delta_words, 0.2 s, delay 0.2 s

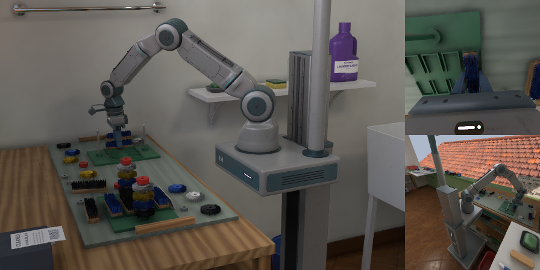R -343 540 1884, 5 100 3, -38 -1 92, 29. Base. Camera 1465, 0 26 97, 100 2 0

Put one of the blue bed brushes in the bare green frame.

R down 1 open 15 B500500500
